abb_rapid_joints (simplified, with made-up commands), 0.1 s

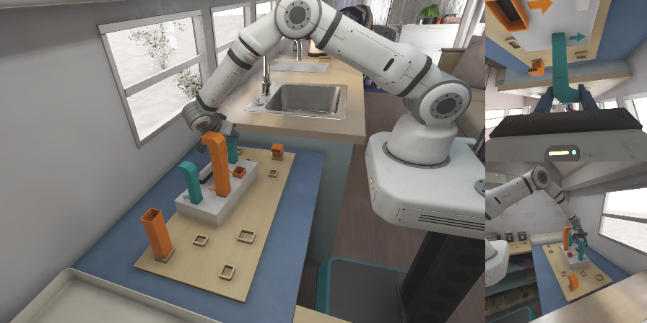R joints -10 54 83 131 -73 -41, 645 -63 192, -14 -76 -63, 98 -18 0, 48. Torso joints 610. Camera 315 735 628, 28 -79 -55, -95 -30 -6
MoveAbsJ [-9.9,54.5,83.3,130.5,-73.2,-41.4], v10, fine, tool0;
g_MoveTo 47.9;
Set_torso [610.0];

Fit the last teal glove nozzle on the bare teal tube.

MoveAbsJ [-9.8,54.4,83.3,130.6,-73.0,-41.4], v10, fine, tool0;
g_MoveTo 66.6;
